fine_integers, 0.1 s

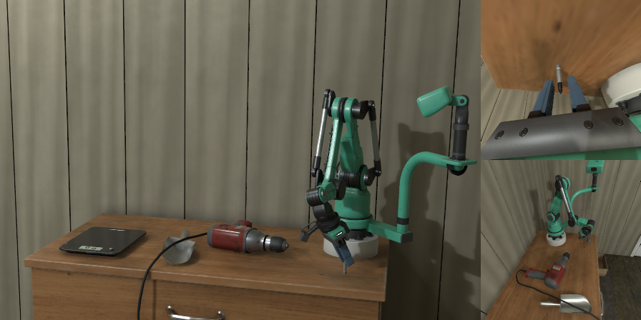R 132 134 39, -46 12 -88, -26 -97 0, 21. Camera 1213 1365 570, -52 -83 -18, -85 53 2
13183,13437,3899,-29630,3874,7432,2102

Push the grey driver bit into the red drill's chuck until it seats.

13194,13425,3920,-29629,3896,7421,1952
